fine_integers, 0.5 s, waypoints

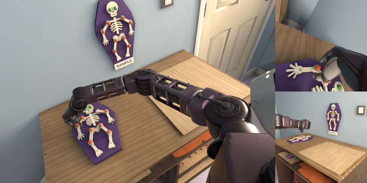R 639 -307 46, 0 0 -100, 100 -2 0, 22, tips 12 15 105, 13 63 106, 5 37 62, -8 33 56, -17 33 50. Base. Camera 219 83 640, 17 -70 -69, -99 -11 -13
63891,-30673,4600,-22405,-21979,25,2221,1243,1522,10459,1290,6343,10557,544,3663,6211,-788,3349,5558,-1747,3275,5017,0,0,0

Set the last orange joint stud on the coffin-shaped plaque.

59401,-35440,9084,-22406,-21982,19,2223,1211,1540,10416,1251,6292,10522,545,3666,6229,-792,3343,5561,-1729,3279,5030,-1,2,-1
